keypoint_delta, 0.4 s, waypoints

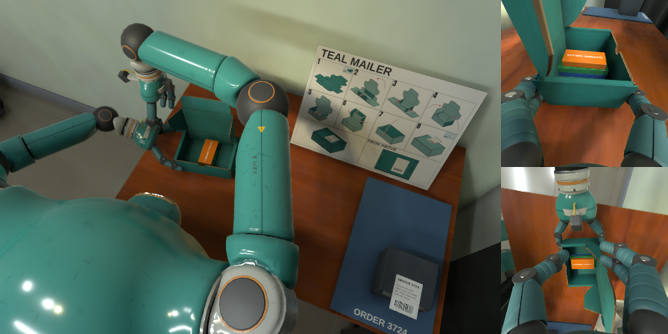R -241 712 537, -4 100 0, 20 1 98, 45, tips 0 -32 145, 12 30 146, -12 31 147. L -209 861 515, 89 41 -18, -19 0 -98, 111, tips 0 65 146, 12 -62 147, -12 -63 147. Base. Camera 1644, -1 89 46, 100 1 0

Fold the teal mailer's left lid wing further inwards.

R507527558505500504503500495t500500500i500500500m500500500 L500503500502500513496502484t500487503i500513502m500512502 B500500500
